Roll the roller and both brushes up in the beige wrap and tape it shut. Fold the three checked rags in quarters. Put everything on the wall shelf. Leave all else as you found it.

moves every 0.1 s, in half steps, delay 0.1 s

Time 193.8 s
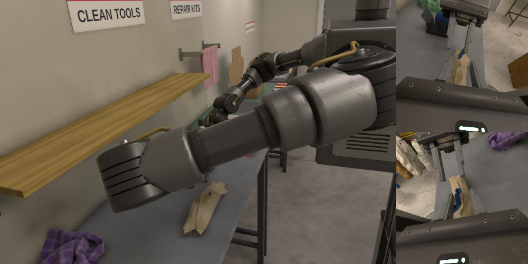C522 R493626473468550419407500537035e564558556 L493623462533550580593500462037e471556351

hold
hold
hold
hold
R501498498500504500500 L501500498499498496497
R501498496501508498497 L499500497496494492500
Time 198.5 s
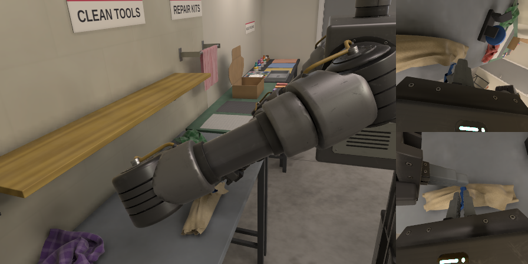C522 R498636460431571517524500597009e561597524 L493634465518567572516425565000e474567356

L504502499
R500502500 L507506498
L508508496
R500502500 L509508497
R500502500 L509508499
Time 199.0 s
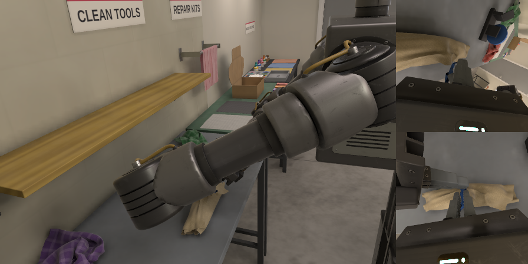C522 R498636460431571517524500597009e561596524 L494636464518567572516425565000e475568355

R500506500 L504508499
R500508500 L500510500
R500510500 L500512500
R500510500 L502512501e501500504
R500510500 L502510501
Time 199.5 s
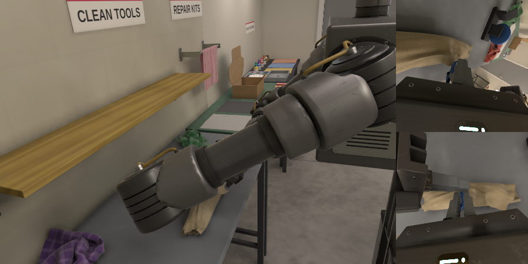C522 R498638460431571517524500597009e560595525 L495638464518567572516425565000e475570356

R500510500 L500510500
R500510500 L500512500
R500510500 L501512498
R500510500 L501512498
R500510500 L501512498
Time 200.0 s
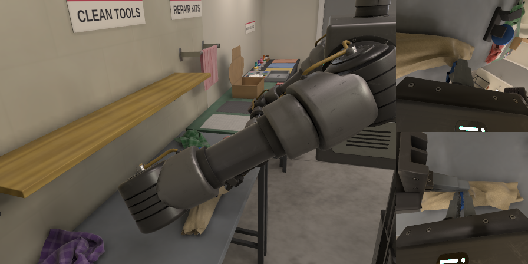C522 R498641460431571516524500597009e558593525 L495641464518566572516425564000e476571356

R500510500 L500512500
R500510500 L500512500
R500510500 L500512500
R502510501 L500510500
R502510501 L500510500
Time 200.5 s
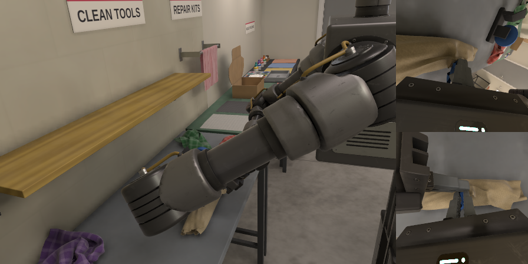C522 R498644460431571516524500597009e556591525 L495645464518567572516425565000e477573357

R500510500 L500510500
R500508500 L502510501
R500506500 L502506501
hold
L500500500
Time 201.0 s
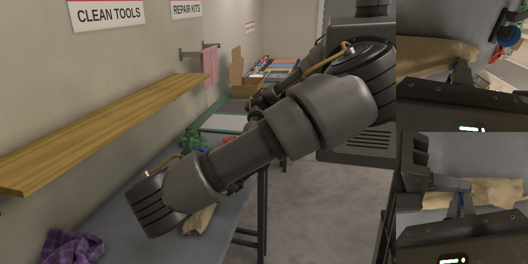C522 R498646460431571517524500597009e554590524 L495647464518567572516425565000e478574357

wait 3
L500502500
L500506500
L500508500
R501500498500500500497 L500506500
L500504500
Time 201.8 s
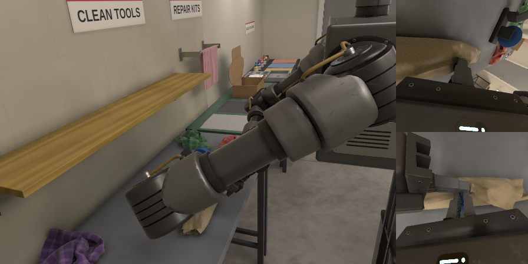C522 R498646460431571517524500597008e555591524 L495648464518567572516425565000e478575357

L500506500
R500500500500500500507 L500506500
L500506500
L502506501
hold
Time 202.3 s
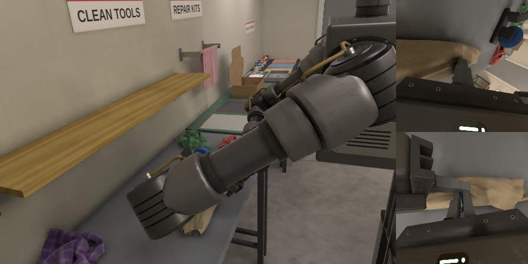C522 R498646460431571517524500597008e554591524 L495649465518566572516425564000e478576357

L500506500
L501508498
hold
L502504501498498499500
L502502501
